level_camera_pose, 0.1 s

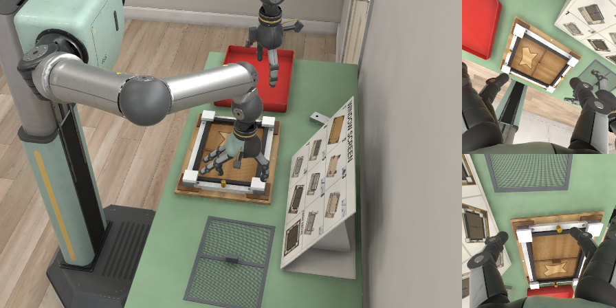R 27 1048 1009, -4 100 0, -99 -4 15, 99, tips 0 -60 146, 23 103 129, 0 57 147, -23 103 129. L 95 860 1234, -2 100 2, 25 3 -97, 99, tips 0 60 146, 23 -102 129, 0 -56 147, -23 -102 129. Base. Camera 2025, 0 69 72, 100 0 0
R507762502496600500401496515099t500500500i500500500m500500500r500500500 L524715559498600502525503403099t500500500i500500500m500500500r500500500 B500500500

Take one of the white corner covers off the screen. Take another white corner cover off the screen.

R512766507494600501401494515085t500506499m500489499 L526726564497600503547504412084t500494499m500511500
